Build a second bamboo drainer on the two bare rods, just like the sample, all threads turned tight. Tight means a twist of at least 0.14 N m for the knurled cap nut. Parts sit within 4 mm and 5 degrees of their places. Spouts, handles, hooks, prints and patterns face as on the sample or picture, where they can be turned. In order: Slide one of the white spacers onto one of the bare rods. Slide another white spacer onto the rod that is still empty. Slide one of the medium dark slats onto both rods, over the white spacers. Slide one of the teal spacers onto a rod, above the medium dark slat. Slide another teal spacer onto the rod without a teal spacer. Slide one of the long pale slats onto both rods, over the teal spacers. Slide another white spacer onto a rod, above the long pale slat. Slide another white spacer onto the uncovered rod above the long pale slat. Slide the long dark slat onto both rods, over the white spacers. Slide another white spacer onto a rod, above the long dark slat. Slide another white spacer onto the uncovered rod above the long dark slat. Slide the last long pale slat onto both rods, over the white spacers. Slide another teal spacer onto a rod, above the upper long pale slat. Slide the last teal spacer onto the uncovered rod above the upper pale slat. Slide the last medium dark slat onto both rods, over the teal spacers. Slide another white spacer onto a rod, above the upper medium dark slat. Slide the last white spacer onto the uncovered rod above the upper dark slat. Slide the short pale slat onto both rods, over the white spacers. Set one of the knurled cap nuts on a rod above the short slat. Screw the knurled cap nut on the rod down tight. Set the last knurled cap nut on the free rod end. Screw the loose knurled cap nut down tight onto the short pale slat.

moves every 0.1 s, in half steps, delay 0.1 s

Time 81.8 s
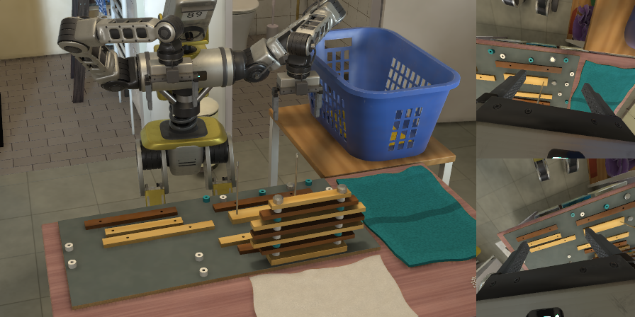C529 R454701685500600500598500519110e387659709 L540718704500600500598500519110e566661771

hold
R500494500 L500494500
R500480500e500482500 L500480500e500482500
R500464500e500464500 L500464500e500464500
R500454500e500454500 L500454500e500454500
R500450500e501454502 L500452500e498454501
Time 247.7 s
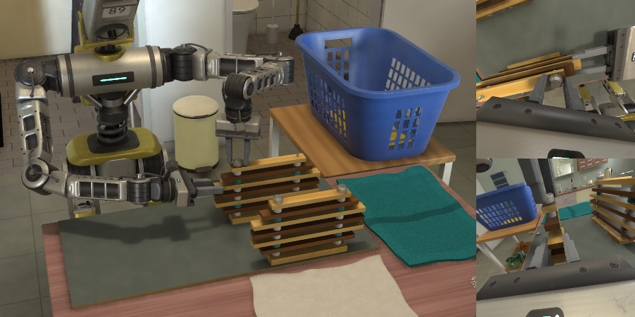C529 R487745654595511529529500404027e366742659 L498729657500600500400500508033e527688722

L500500500500390500500
L500500500500390500500
L500500500502388499500
L500500500502388499500
L500500500500390500500
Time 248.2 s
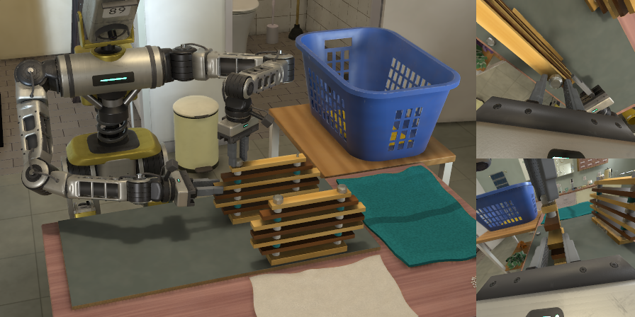C529 R487745654595511529529500404027e366742659 L498729657500600500451500413033e527688722

L500500500500390500500e501490504
L500500500500388500500
L500498500500390500500
L500500500500394500500
L500500500500404500500
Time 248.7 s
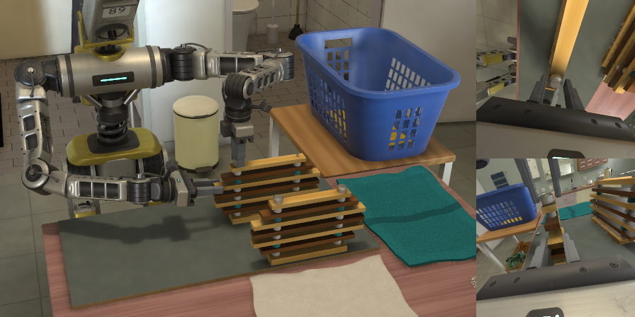C529 R487745654595511529529500404027e366742659 L498729657500600500541500409033e527686722

L500500500500436500500
L500500500500478500490
L500500500500536500500
L500500500500586500500
L500500500500608500496
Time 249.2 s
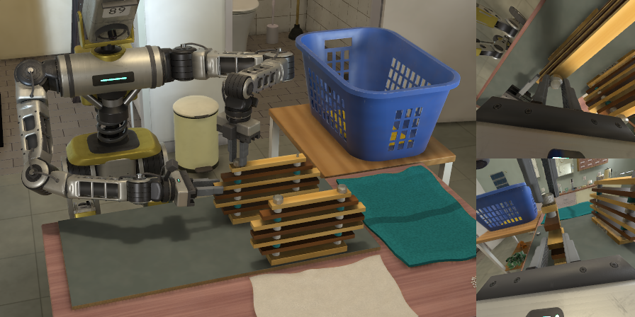C529 R487745654595511529529500404027e366742659 L498729657500600500564500423025e527687722

L500500500500610500500e499496498
L500500500500610500500
L500500500500612500500
L500500500500612500500
L500500500500610500500
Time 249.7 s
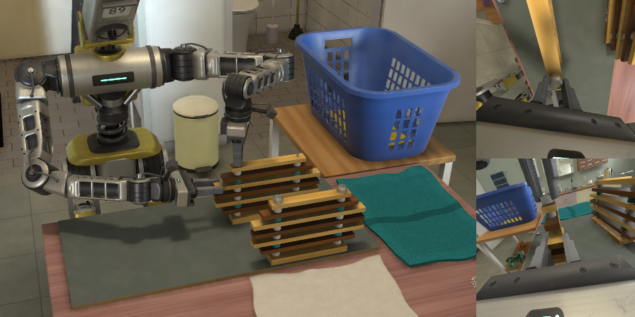C529 R487745654595511529529500404027e366742659 L498729657500600500466500406025e527687722

L500500500500610500500
L500500500500612500500
L500500500500612500500e500500500
L500500500500612500500
L500500500500610500500
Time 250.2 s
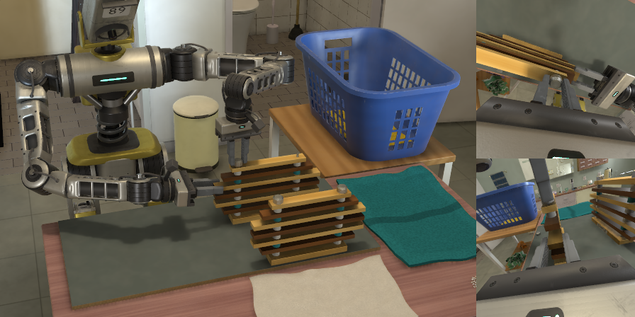C529 R487745654595511529529500404027e366742659 L498729657500600500402500481025e527688722

L500500500500610500500
L500500500500612500500
L500500500500612500500e500500500
L500500500500612500500
L500500500500610500500
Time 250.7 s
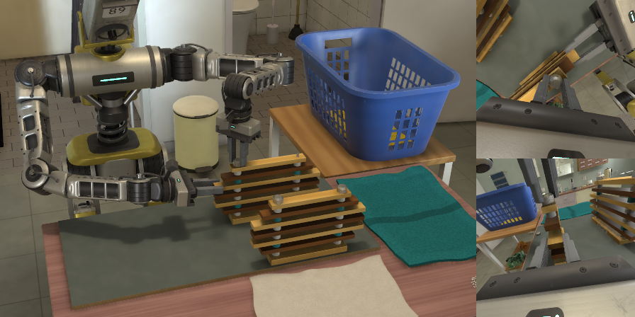C529 R487745654595511529529500404027e366742659 L498729657500600500433500574025e527689721

L500500500500610500500
L500500500500612500500e500500500
L500500500500612500500
L500500500500610500500
L500500500500610500500
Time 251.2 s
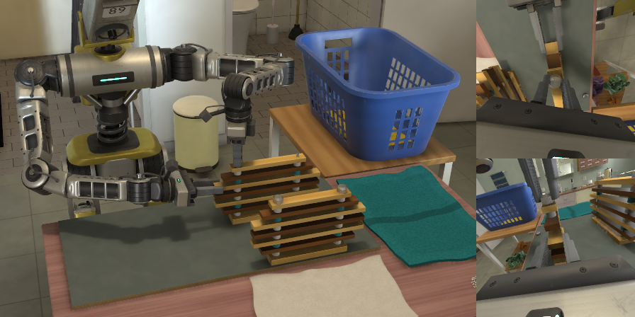C529 R487745654595511529529500404027e366742660 L498729657500600500530500595025e527690721

L500500500500610500500
L500500500501600502500e500498500
L500500500501584502500
L500500500500560500500
L500500500500538500500
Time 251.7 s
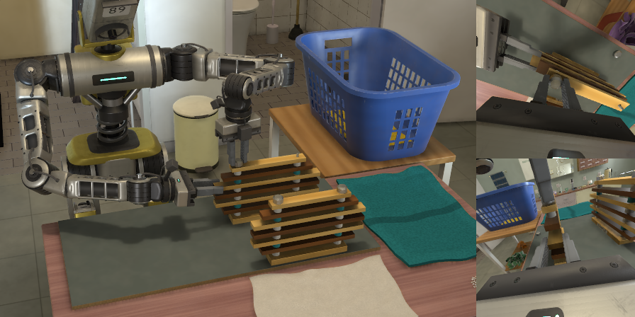C529 R487745654595511529529500404027e366742660 L498729657500600500591500542025e527690721

L500500500500522500500
L500500500500512500500
hold
hold
L500500500500456500510
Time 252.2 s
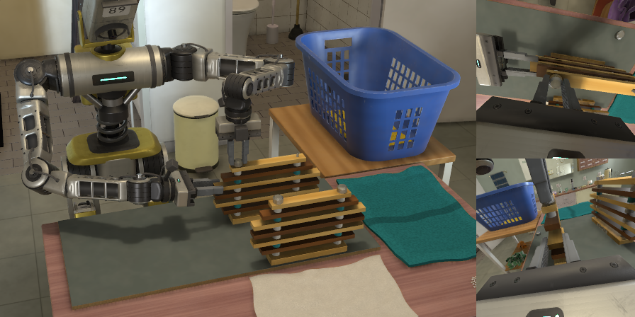C529 R487745654595511529529500404027e366742660 L498729657500600500597500523025e527690721

L500500500500414500508
L500500500500398500500
L500500500500398500500e501490504
L500500500500396500500
L500498500500396500500
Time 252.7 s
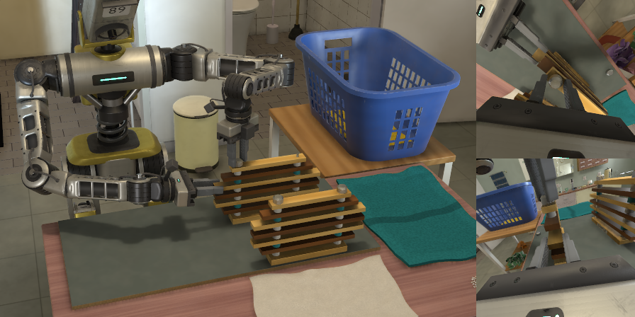C529 R487745654595511529529500404027e366742659 L498729657500600500553500585033e527689721

L500500500500396500500
L500500500500396500500
L500500500500396500500
L500500500500396500500
L500500500500398500500
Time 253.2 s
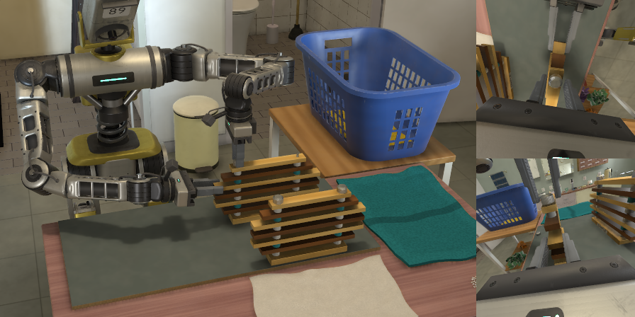C529 R487745654595511529529500404027e366742659 L498729657500600500459500591033e527689721

L500500500500398500500
L500500500500396500500e501490504
L500500500500396500500
L500500500500396500500
L500500500500396500500
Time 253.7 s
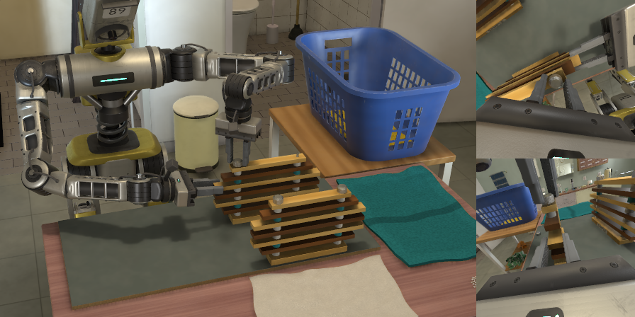C529 R487745654595511529529500404027e366742659 L498729657500600500402500519033e527688722

L500500500500396500500
L500500500502398499500
L500500500502398499500
L500500500500396500500
L500500500500396500500e501490504
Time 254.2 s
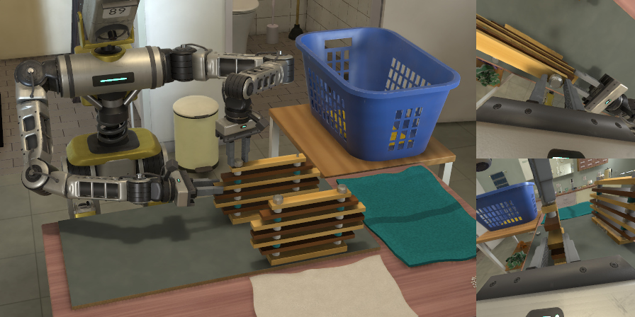C529 R487745654595511529529500404027e366742659 L498729657500600500428500430033e527688722

L500500500500396500500
L500500500500396500500
L500500500500396500500
L500500500500398500500
L500500500500398500500
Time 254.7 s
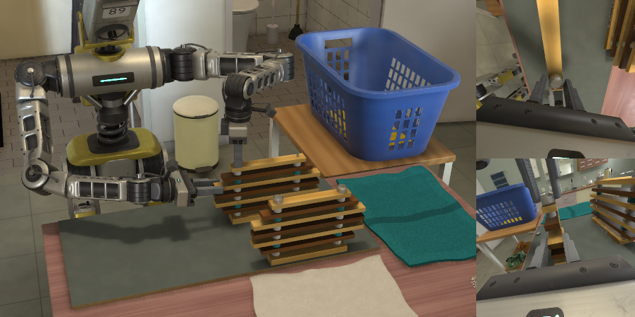C529 R487745654595511529529500404027e366742659 L498729657500600500517500401033e527687722

L500500500500400500500
L500500500500410500500
L500500500500442500500
L500500500500480500489
L500500500500536500500
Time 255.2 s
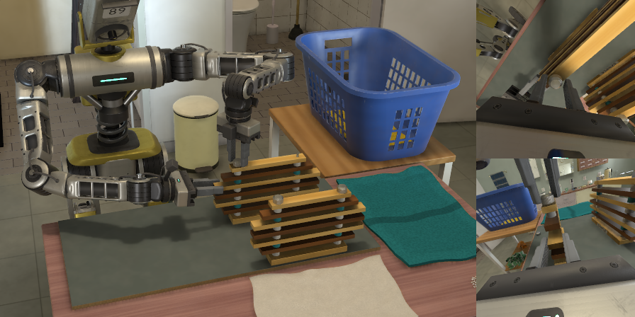C529 R487745654595511529529500404027e366742659 L498729657500600500577500436033e527687722

L500500500500586500500e499496498
L500500500500608500500
L500500500500610500500
L500500500500612500500
L500500500500612500500
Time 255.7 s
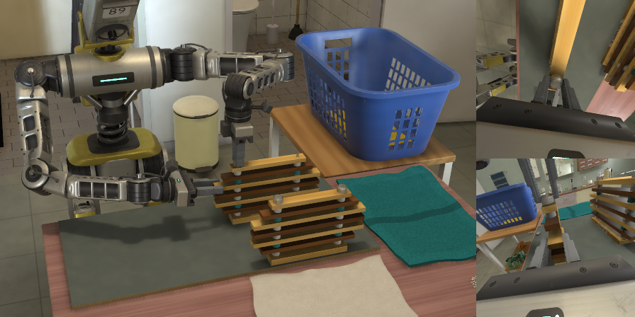C529 R487745654595511529529500404027e366742659 L498729657500600500518500402024e528687722

L500500500500612500500
L500500500500610500500e500498500
L498500501500610500500
L498500501500612500500
L500500500500612500500
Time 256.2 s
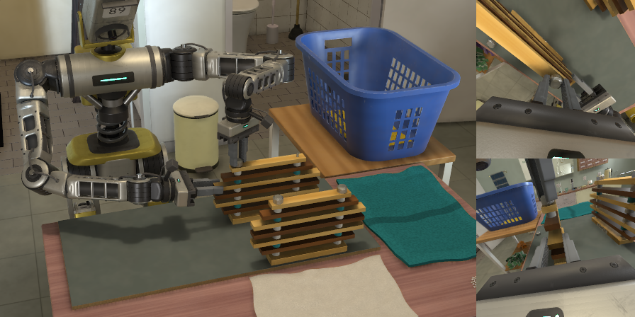C529 R487745654595511529529500404027e366742659 L498729657500600500418500442024e527688722

L500500500500612500500
L500500500500610500500
L500500500500610500500e500500500
L500500500500612500500
L501500502500614500500
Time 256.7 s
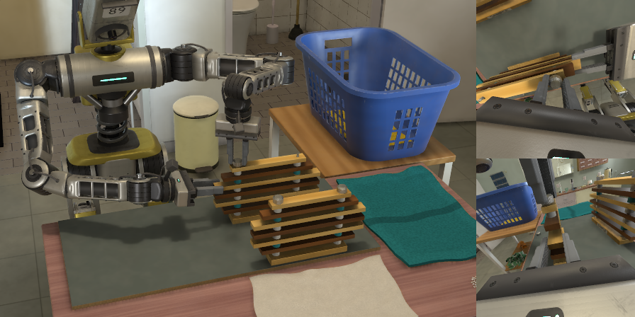C529 R487745654595511529529500404027e366742659 L498729657500600500405500531026e527689721

L503500500500612500496
L502500499500612500500
L500500500500614500500e500498500
L500500500500614500500
L500500500498614501500
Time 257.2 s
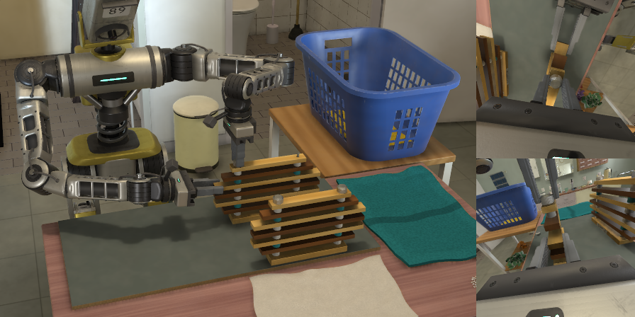C529 R487745654595511529529500404027e366742659 L498729657500600500478500597026e527689721

L499500498500614500500
L500500497500612500500
L499500498500610500500
L500500500500602500500e500498500
L500500500500586500500
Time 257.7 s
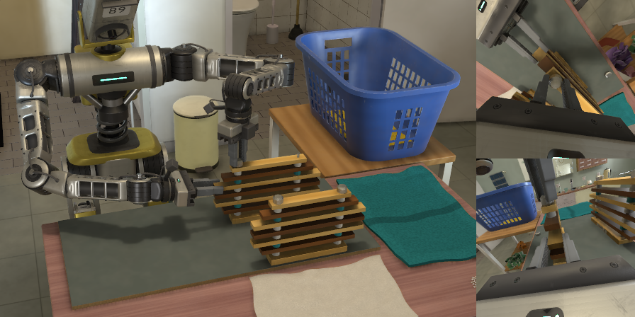C529 R487745654595511528529500404027e366742660 L498729657500600500578500562025e527690721

L500500500500562500500
L500500500500542500500
L499500498500524500500
L500500500500514500500
hold
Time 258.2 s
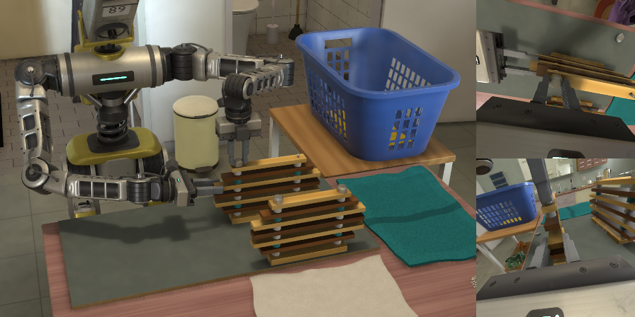C529 R487745654595511528528500404027e366742660 L498729657500600500597500525025e527690721

hold
L500500500500504500505
L500500500500510500500
L500500500500520500500
L500500500500530500500
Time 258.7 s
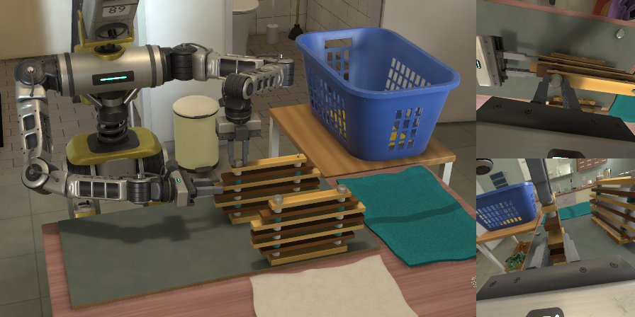C529 R487745654595511528529500404027e366742660 L498729657500600500598500520025e527690721

L500500500500538500500
L500500500500538500500
L500500500500530500500
L500500500500524500500
L500500500500516500500
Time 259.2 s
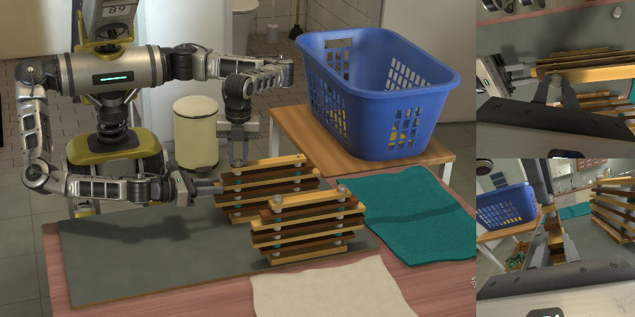C529 R487745654595511528529500404027e366742660 L498729657500600500600500490025e527691721

L500500500500510500500
hold
hold
L500500500500504500512
hold
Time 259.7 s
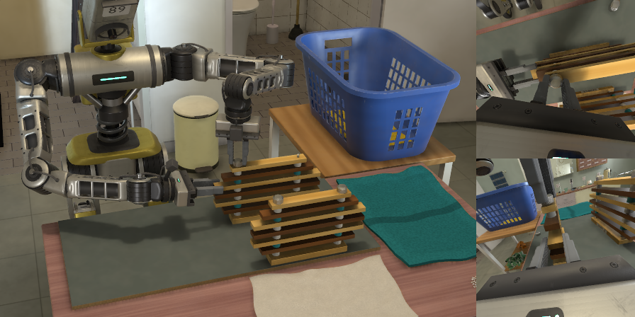C529 R487745654595511528529500404027e366742660 L498729657500600500599500485026e527691721

hold
hold
L500498500
L500488500
L500476500
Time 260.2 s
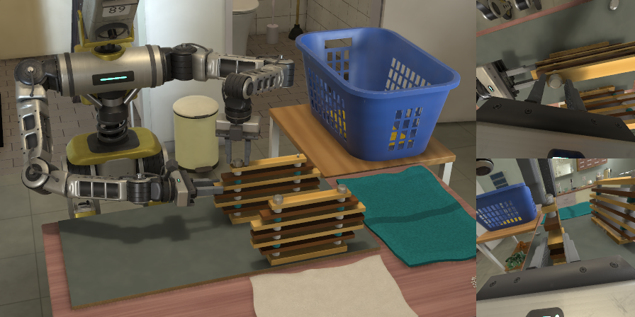C529 R487745654595511528529500404027e366742660 L498728657500600500599500483037e527691721

L501472502
L503476508500496500500
L511492524500482500500
L522510546500464500500
L533530568500446500500
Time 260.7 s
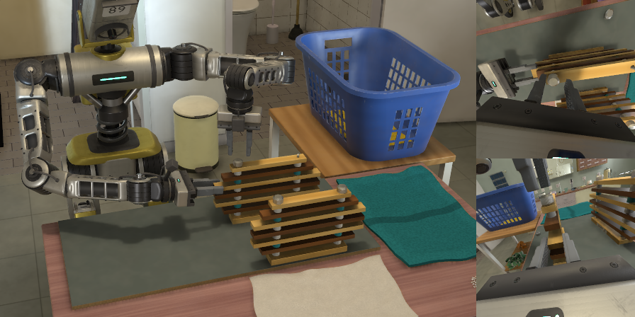C529 R487745654595511529529500404027e366742660 L501725663500600500600500497037e529690726

L539542580501434502503
L540550585501428502500
L540552588500426500500
L540552588502426499500
L541552586502426499500
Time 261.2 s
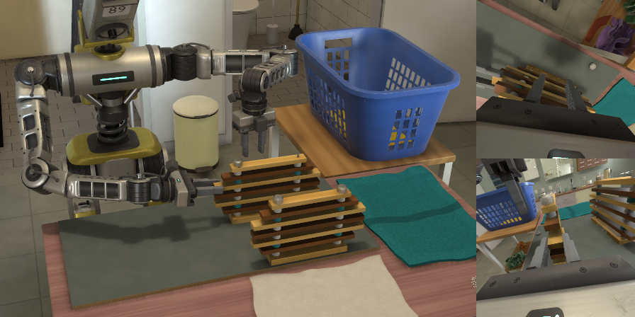C529 R487745654595511529529500404027e366742660 L511738686500600500581500559040e532694754

L541552586500426500500
L541552586500426500500e476500602
L543552582501428502500e472502593
L546554576501430502500e469498583
L548550562500436500500e472492563
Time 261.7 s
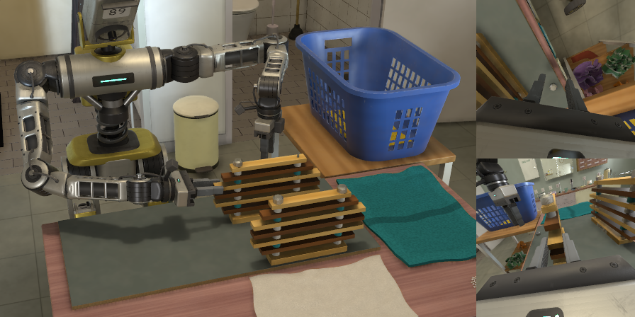C529 R487745654595511529529500404027e366742659 L522752708500600500525500597040e525693780

L545544544500446500500e482498536
L543538518502456499500e496502508
L541530492502460499500
L534520462500458500500
L530512443500454500500
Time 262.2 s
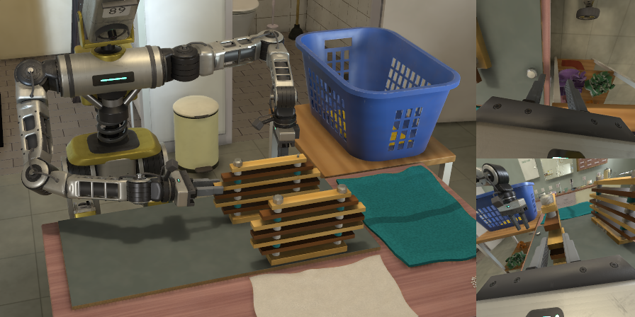C529 R487745654595511529529500404027e366742659 L533761712500600501484499599040e523693783

L522514439499454498500
L516520448499458498500
L509520468500474500500
L503518488500488500500
L500512500
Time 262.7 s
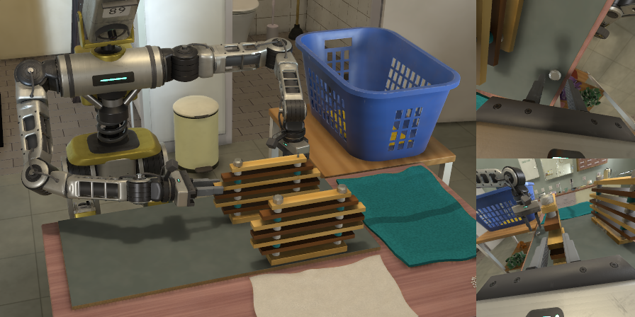C529 R487745654595511529529500404027e366742659 L538766700500600500452499588040e529695769

hold
L500500500
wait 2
L500510500
L500520500
L502528499
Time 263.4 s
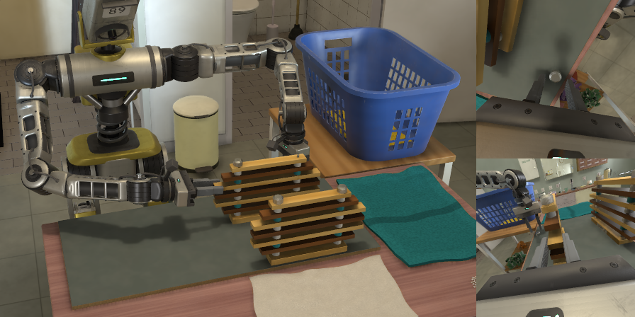C529 R487745654595511529529500404027e366742659 L538768700500600500452500588040e529695769

L500528500
L500520500
L500510500500500500482
hold
L500500500
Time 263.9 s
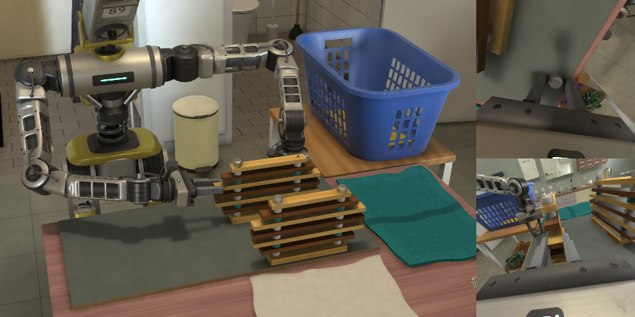C529 R487745654595511529529500404027e366742659 L538773700500600500452500588025e530695767

L500498500500500500495
L500496500
L500488500
L500476500500498500500
L502464499500484500500
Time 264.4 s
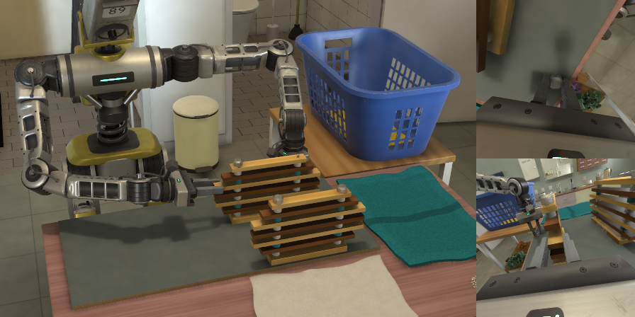C529 R487745654595511529529500404027e366742659 L538772700500600500452500588025e530695768

L504454499500466500500
L510454500500448500500
L513458501500434500500
L518460497500426500500
L520460497500424500500
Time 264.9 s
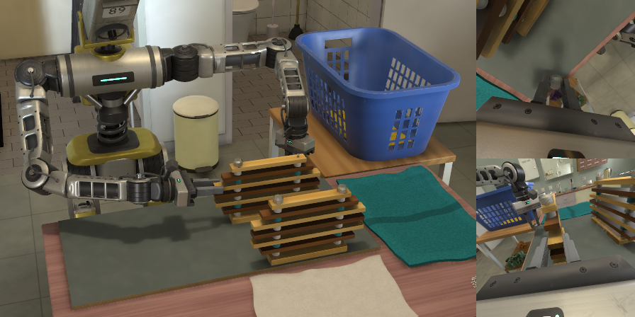C529 R487745654595511529529500404027e366742659 L540760700500600500419500559025e529694770

L520462497500424500500
L522462496502424499500
L521462495502424499500
L520462493500424500500
L520462493500424500500
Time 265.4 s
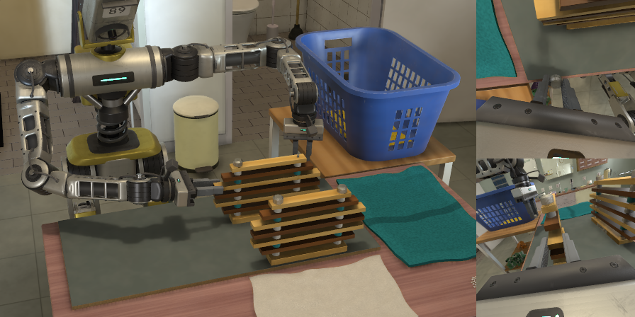C529 R487745654595511529529500404027e366742659 L546750699500600500400500491025e530694768

L519464489500424500500
L517464485500426500500
L514464482500426500500
L509466476500424500500
L505468469502424499500
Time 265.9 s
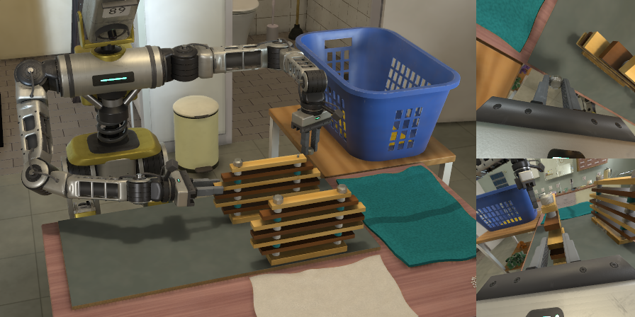C529 R487745654595511529529500404027e366742659 L550740695499600500430499429025e531694763

L499474466502424499500
Re500500500 L494478465500424500500e505492466
L489478466499424498500
L485476466499424498500
L481480467500424500500
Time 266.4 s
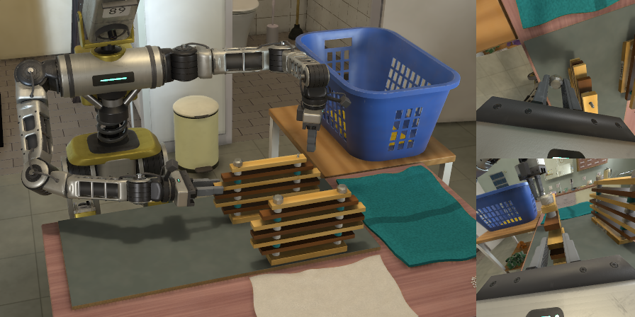C529 R487745654595511529529500404027e366742659 L550733686500600500486500401025e532693755

L478480467500424500500
L476478471500424500500
L474478472500424500500
L473480473500424500500
L471482471500424500500
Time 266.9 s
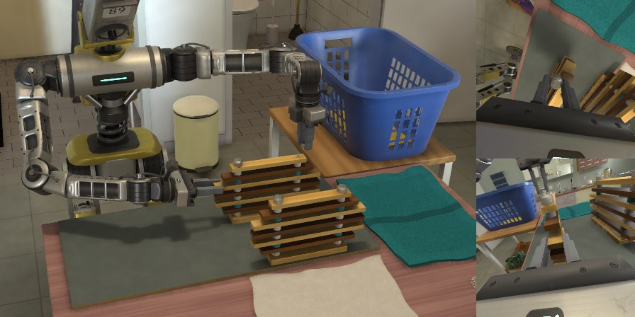C529 R487745654595511529529500404027e366742659 L543727677500600500560500420025e532691745

L476486471498426501500
L483492467498430501500e496488468
L491498467500440500500
L497500472500454500500
L499504478500474500500
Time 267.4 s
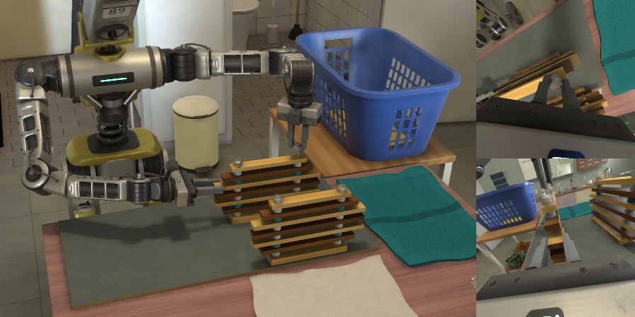C529 R487745654595511529529500404027e366742659 L538724669500600500595500470025e531690737

L501504482
L502504489
L499502496500500500500
hold
hold
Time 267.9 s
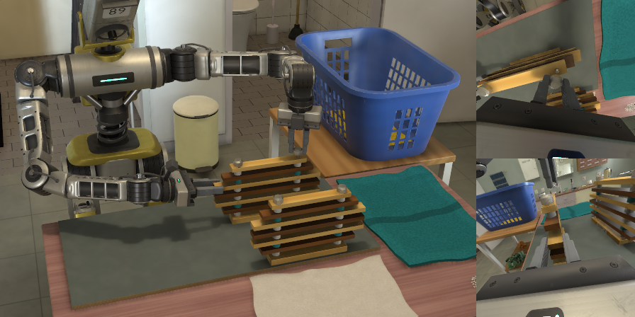C529 R487745654595511529529500404027e366742659 L538725665500600500597500477025e531689735

hold
L502500506
L504500512
L505502516
L502504516
L501506512
